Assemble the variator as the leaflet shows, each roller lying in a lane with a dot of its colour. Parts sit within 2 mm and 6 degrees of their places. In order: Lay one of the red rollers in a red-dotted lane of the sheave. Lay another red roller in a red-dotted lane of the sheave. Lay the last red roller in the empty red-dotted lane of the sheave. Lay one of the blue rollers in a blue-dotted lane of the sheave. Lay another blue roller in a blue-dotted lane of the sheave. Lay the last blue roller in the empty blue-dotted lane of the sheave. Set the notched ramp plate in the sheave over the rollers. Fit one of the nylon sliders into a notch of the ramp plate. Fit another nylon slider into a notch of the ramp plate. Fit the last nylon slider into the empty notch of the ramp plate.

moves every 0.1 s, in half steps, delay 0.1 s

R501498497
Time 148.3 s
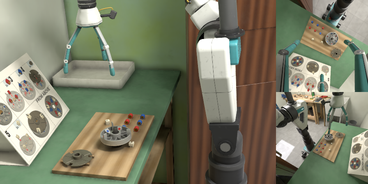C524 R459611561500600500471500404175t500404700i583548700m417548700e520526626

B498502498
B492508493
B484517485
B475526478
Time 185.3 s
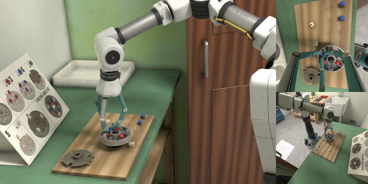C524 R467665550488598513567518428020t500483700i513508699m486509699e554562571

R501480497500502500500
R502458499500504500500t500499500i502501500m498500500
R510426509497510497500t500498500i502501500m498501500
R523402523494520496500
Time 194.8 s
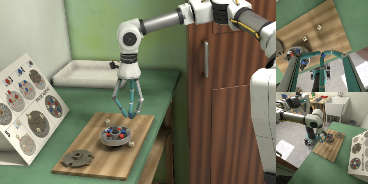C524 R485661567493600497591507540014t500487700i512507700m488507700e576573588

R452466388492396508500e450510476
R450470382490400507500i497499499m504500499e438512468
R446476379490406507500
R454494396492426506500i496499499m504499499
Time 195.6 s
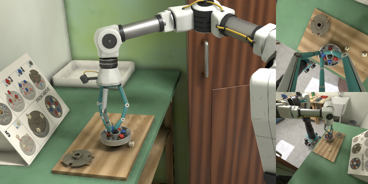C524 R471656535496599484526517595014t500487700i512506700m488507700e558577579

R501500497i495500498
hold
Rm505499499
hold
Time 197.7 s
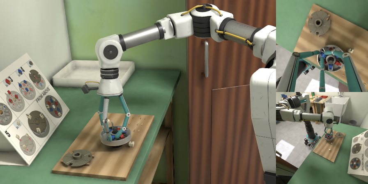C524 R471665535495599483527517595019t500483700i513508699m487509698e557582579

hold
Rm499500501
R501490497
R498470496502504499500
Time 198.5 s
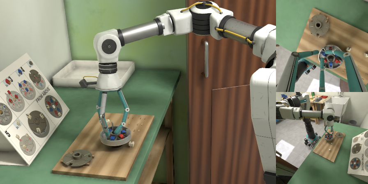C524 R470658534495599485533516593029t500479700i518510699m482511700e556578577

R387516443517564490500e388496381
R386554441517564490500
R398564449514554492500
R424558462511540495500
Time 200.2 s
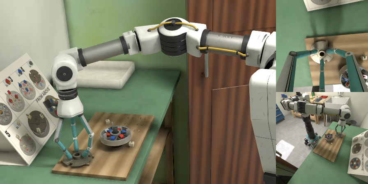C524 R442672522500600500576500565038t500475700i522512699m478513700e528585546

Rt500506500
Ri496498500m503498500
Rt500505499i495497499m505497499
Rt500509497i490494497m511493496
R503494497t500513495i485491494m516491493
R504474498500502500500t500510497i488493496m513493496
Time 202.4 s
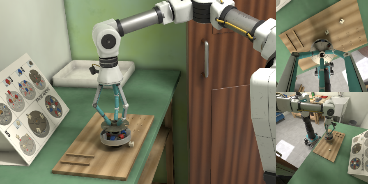C524 R474655544500600500594500534023t500483699i516509699m484509699e556567575

hold
R498506496501500497500
R498514496500498496500t500510497m514491494
R498522496
R499524498t500509497i487494496m514492495
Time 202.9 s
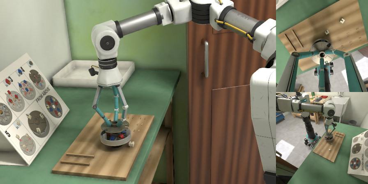C524 R474657544501600500594499534023t500483699i516509699m484509699e555568574

R499522498t500510497i487493495m516491494
R501520497t500511497i485492495m517490494
R501516497
R501510497t500508497i489494496m513492495
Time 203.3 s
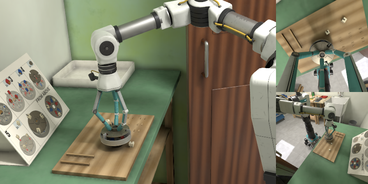C524 R473661544502600500594498535023t500483699i516509699m484509699e554570574

R501504497t500503499i496498499m504497499
Rt500499500i501500500m499500500
Rt500499500i501501500m499501500
Rt500498500i502501500m499501500
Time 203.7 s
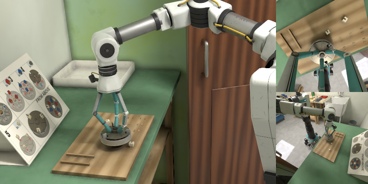C524 R473662544502600500594498535027t500481699i517510699m482510699e554571574

Rt500498500i502501500m498501500
hold
Rt500498500
Rt500498500
Ri501500500
Rt500499500
Rm500501500
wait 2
R500474500
R497454508t500502500i498499500m502498500
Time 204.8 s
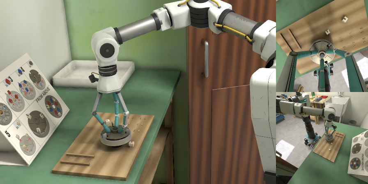C524 R474662544502600500594498535033t500477699i520511699m480512699e554571574

R485446544501502502500t500501500
R472460585t500505499i492496498m508495498
R460494621501504502500t500499500i500500501m501500500
R456526638501504502500t500504499i495497498m506497498
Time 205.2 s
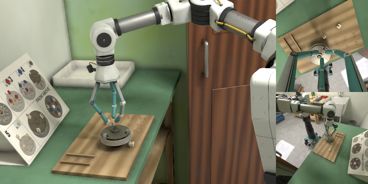C524 R470655552501600500594499534023t500481698i515509698m485508698e555569575

R456552638501504502500t500500501i502501501m498501501
R458562628502504504500t500502500i496498499m503498499
R466558601t500506498i491495497m508495497
R477546571t500500501i502501501m497501501
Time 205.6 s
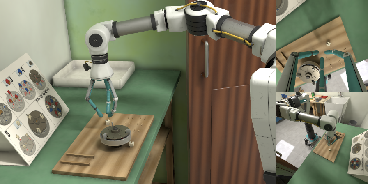C524 R463663575501600499595500532020t500482699i513508698m487508698e552578575

R487528541
hold
R499504503t500499500
hold
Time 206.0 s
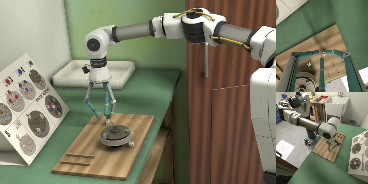C524 R461668582500600500595500532025t500481700i516509699m483509699e550584573

hold
hold
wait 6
R503514497
R503530497
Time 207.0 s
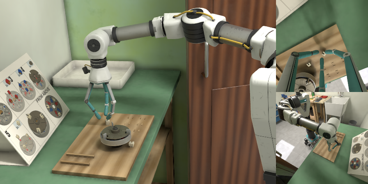C524 R461669582500600500595500532025t500481700i516510700m483509699e550584573

R503536497
R501526497t500503500i498499500m503499500
Rt500505500i496497500m505498500
Rt500501500i498499500m502499500
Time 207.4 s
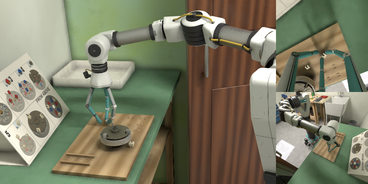C524 R461674582500600500595500531024t500482700i516509700m484509699e550587574

Rt500503499i496498499m504498499
R502494495t500503499i496498499m504498499
R503480492i496498499
R503460483502496499500
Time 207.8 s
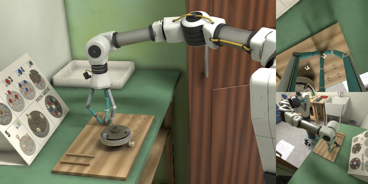C524 R461674582500600500595500532016t500486699i513507699m487507699e550587574

R505440456500488500500m503499499e504460498
R505428423500478500500
R509430391500470500500
R509436373500462500500
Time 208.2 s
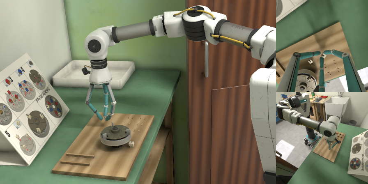C524 R461667577500600500593500537015t500487699i513506699m487506699e551581574

R511446362499458498500
R512456359499456498500
R513466361499460498500
R512476370499466498500
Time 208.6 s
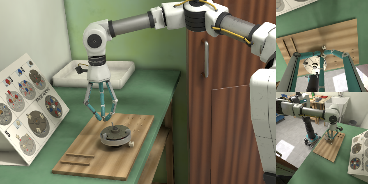C524 R463657556500600501582500557015t500487699i513506699m487506699e550573572

R510488395499476498500
R507500422500484500500
R505506456
R502506479
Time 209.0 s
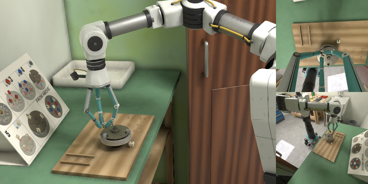C524 R465655537500600501572499569015t500487699i513506699m487506699e547570568

R501504493
hold
hold
hold
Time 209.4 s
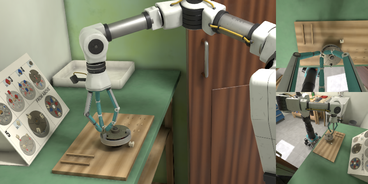C524 R465656535500600501571500570015t500487699i513506699m487506699e547570567

R502500499
R504506500
R504512500
R502518499
R501522497
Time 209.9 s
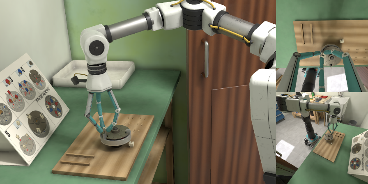C524 R465657535500600501571500570015t500487699i513506699m487506699e547571568

R498522496
R500520496
R500514496
Rt500499500i498500499m502500499
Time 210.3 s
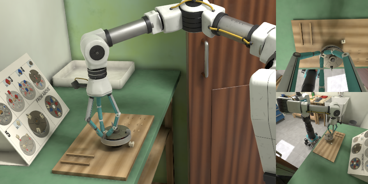C524 R465661535500600500571500570015t500487699i513506699m487506699e547573568

R501502497t500496501i501502500m499502500
Rt500494501i503503500m497503500
hold
hold
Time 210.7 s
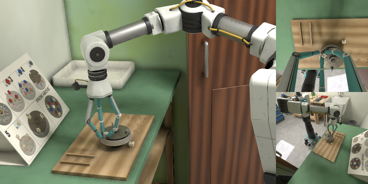C524 R465662535500600501571500570022t500482700i515509699m485508699e547574568

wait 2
R499480503500494500500
R496464515498486501500t500499500i501501500m498501500
R490462546495462498500
R483478575491438495500t500499500e504522509
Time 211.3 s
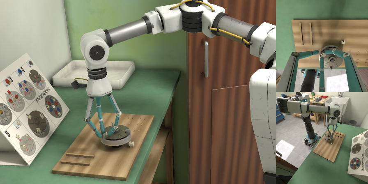C524 R465660536500600500569500572025t500481700i516509699m484509699e547573568

R479500595488418492500e493540503
R476516598488408492500e479546492
R477530591490406491500
R479540581491410491500
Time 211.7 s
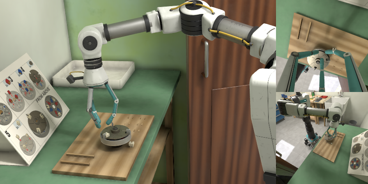C524 R462658549504600495536503593027t500480700i517510699m482510699e547577569

R486548561494428492500
R490548542498446495500
R496536519501468497500
R499520507
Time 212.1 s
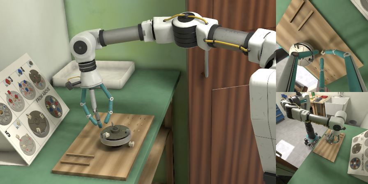C524 R459666561512599493493508599027t500480700i517510699m482510699e541586564

R500508500
hold
hold
hold
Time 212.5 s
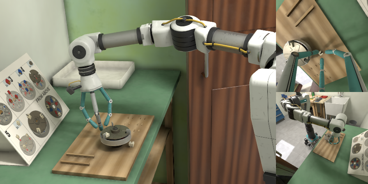C524 R459669563513599495486507599027t500480700i517510699m482510699e539588563

hold
R503514497
R505530496500502500500
R505536496
R503524497t500503500i498499500m502499500
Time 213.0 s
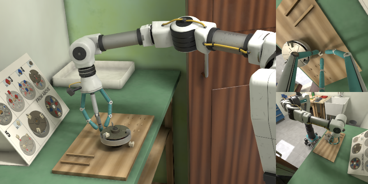C524 R459671563513599495486507599027t500480700i517510699m482510699e539589563

R501510497t500506500i496498500m504498500
Ri496498500
Ri497498500m504498500
Rt500503499i497498499m503498499
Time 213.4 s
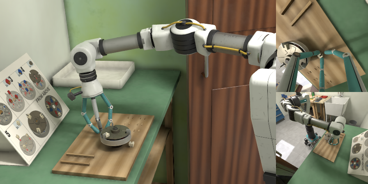C524 R459674563513599495487507599019t500485700i514508699m485509699e539590564

hold
R503494497500502500500t500504499i498498499m503498499
R505478496500510500500m503497499
R508458494500524500500
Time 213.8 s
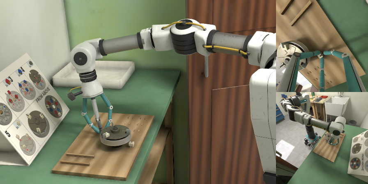C524 R459674563513599495487507599016t500486699i511506698m486509699e539590564

R516438491500548500500i499500500
R523430488500572500500
R530428484500590500500
R535430480500598500500
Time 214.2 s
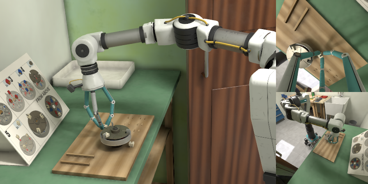C524 R461667561511599492509507599014t500487699i510506698m486509699e543586567

R542434477499600498500
R545442473499596498500e561456543
R541468475497580499500
R532494479498560501500
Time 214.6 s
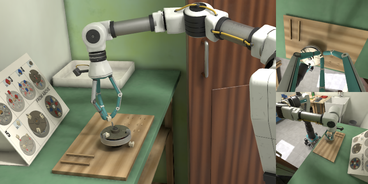C524 R467656558505599488560507579014t500487699i510506698m486509699e553578575

R520510487499536498500
hold
R502504495
R500500496500500500500
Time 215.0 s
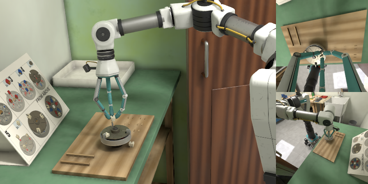C524 R471656556502599486580507560014t500487699i510506698m486509699e558576579

hold
hold
R501498497
hold
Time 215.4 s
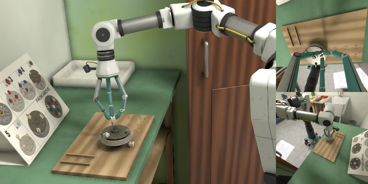C524 R471656556502599486580507560014t500487699i510506698m486509699e558576579

R501500497
R498504496499502498500
R497510497
R497516497
R499520498
R500524500
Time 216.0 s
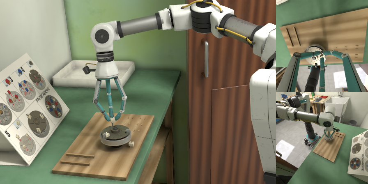C524 R471658556503599485580507560014t500487699i510506698m486509699e557577578

R502524499
R502520499
R501512497t500501500m501498499
Rt500501500m500501500
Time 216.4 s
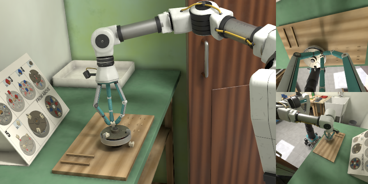C524 R470662556502599485580507559014t500487699i510506698m486509699e557579579

Rt500499500i501501500m499501500
Rt500498500i502501500m498501500
Rt500497500i503502500m498501500
R501498497m498501500
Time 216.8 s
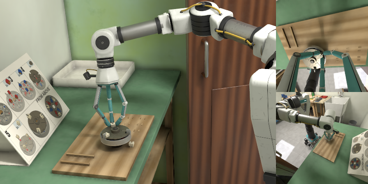C524 R470663556502599485580507559017t500485700i511506698m485510699e557580579

Rt500497500i503502501m500499500
Ri503501501
Ri503501501
hold
Ri501501500
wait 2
R501486497
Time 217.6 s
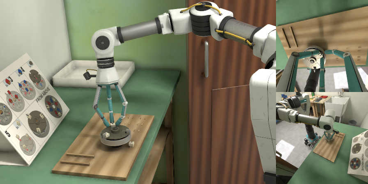C524 R471663556502599485580507559024t500481700i516509699m484509699e557580579

R502476495502500504500
R513462485506500513500
R527456473512500523500t500497500i502501500m497501500
R542454457521500537500t500492500i507504500m492504500
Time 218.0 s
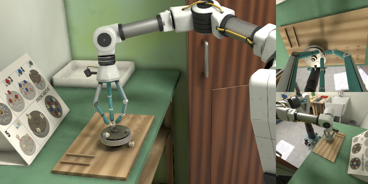C524 R471659555499599487580509560025t500481700i516509699m484509699e558578580

R553458446527500545500t500487500i512507500m488507500
R556468440530500552500t500485500i514508500m486508500
R557478437529500555500t500484500i515509500m486508500e586442521
R555490436530498557500t500484500i515509500m485508500
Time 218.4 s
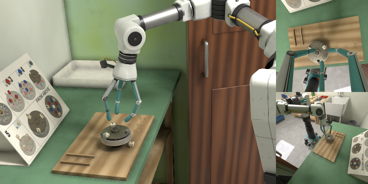C524 R477653549473596503576520561058t500464700i530517699m470517699e573568586

R552500435530498557500t500483500i515509500m485509500
R543518435529498555500t500483500i515508500m485509500
R531536442528500553500i511506500m489506500
R511548456525500550500i506503500
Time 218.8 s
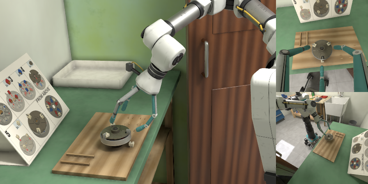C524 R484653540444581518567532567103t500442700i550529700m450529700e581560586

R494552472520500546500m498501500
R483546486515500535500e449564499
R482536495511500526500e462550499
R488522497
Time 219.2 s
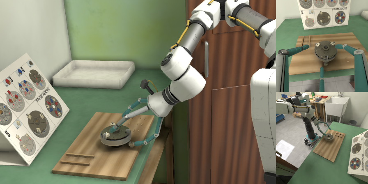C524 R482660536427563526559540571109t500439700i553530700m447530700e573568585

R495512498
hold
hold
hold
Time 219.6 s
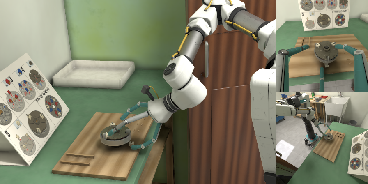C524 R481663536424559527557541571109t500439700i553530700m447530700e569572585

hold
hold
R499498498
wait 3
R492502501501500502500
R483506505
R477508508
